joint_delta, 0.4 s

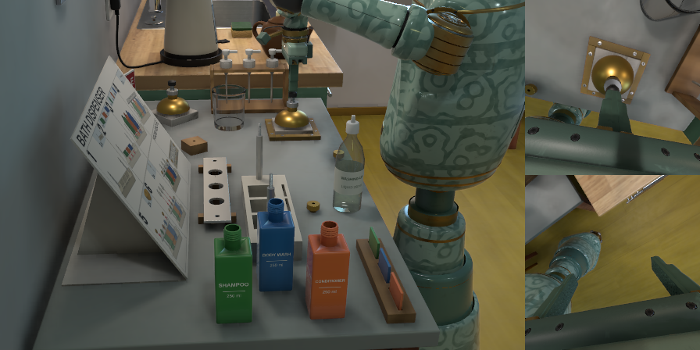R joints 50 126 -28 137 156 -106 57, 215 -410 262, 1 0 -100, 0 -100 0, 110. L joints 112 3 -109 96 -97 85 -97, 387 -45 125, 0 0 -100, 35 -94 0, 0. Torso joints 410. Base. Camera 106 1564 651, 20 -88 -43, -97 -22 1

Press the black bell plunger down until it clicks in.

R496497502498499500501500 L485497490497491488506500 B500500500
